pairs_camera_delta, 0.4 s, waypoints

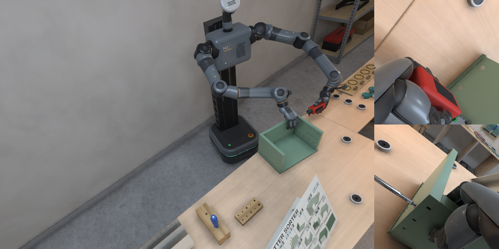R 640 -2 1357, 20 70 68, 42 57 -71, 9, tips 14 35 122, 25 60 124, 6 61 124, -14 62 121. L 816 -105 1390, -85 48 -22, -29 -77 -57, 35, tips 21 -22 123, 26 -73 125, 6 -75 124, -14 -66 121. Base. Camera 1187, -20 -69 -69

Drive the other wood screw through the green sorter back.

R: position x=+8 y=+6 z=+13 rotation rx=+1.0 ry=-0.4 rz=-0.8 grip=-9 thumb thumb_x=+10 thumb_y=+42 thumb_z=-25 index index_x=-2 index_y=-25 index_z=-12 middle middle_x=+0 middle_y=-14 middle_z=-6 ring ring_x=+1 ring_y=-8 ring_z=-2 | L: position x=-22 y=+12 z=-5 rotation rx=-0.1 ry=+0.8 rz=+0.9 grip=-15 thumb thumb_x=+2 thumb_y=-45 thumb_z=-21 index index_x=-3 index_y=+32 index_z=-11 middle middle_x=+0 middle_y=+16 middle_z=-4 | base forward=+0 left=+0 turn_left=+0.0
